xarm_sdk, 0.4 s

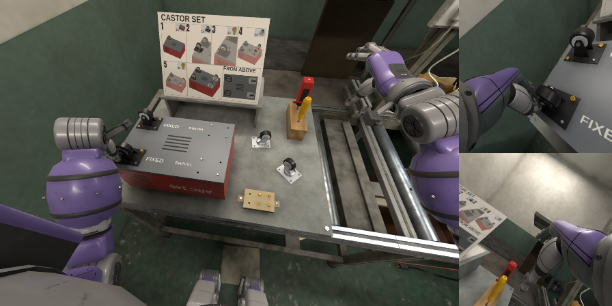R 549 -239 373, 70 12 -71, 70 13 71, 96, tips 15 -12 123, 21 106 124, 4 106 125, -13 107 122. L 336 416 176, 0 0 -100, -51 -86 0, 1, tips 15 -38 124, 21 -53 125, 4 -54 126, -12 -49 122. Base. Head 9 55. Camera 90 11 632, 57 9 -82, 15 -99 0
right.set_servo_cartesian([549.2, -239.2, 372.8, 135.0, 0.3, 100.2])
right.set_gripper_position(850)
right.move_thumb(15.0, -12.0, 123.1)
right.move_index(21.1, 105.7, 124.2)
right.move_middle(4.0, 106.4, 125.3)
right.move_ring(-12.5, 106.7, 121.6)
left.set_servo_cartesian([336.0, 415.6, 175.8, 179.8, -0.1, -30.9])
left.set_gripper_position(8)
left.move_thumb(14.8, -38.0, 124.4)
left.move_index(21.4, -53.4, 125.4)
left.move_middle(3.8, -54.4, 125.6)
left.move_ring(-12.2, -48.8, 122.0)
base.move(0.0, 0.0, 0.0)
head.move(8.7, 55.0)

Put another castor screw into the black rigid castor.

right.set_servo_cartesian([549.3, -239.2, 372.7, 135.0, 0.3, 100.2])
right.move_thumb(14.9, -12.0, 123.1)
right.move_ring(-12.6, 106.7, 121.6)
left.set_servo_cartesian([336.9, 417.6, 173.7, 179.8, -0.1, -30.8])
left.set_gripper_position(0)
left.move_thumb(13.8, -44.6, 123.3)
left.move_index(21.0, -50.2, 124.3)
left.move_middle(4.4, -49.6, 123.5)
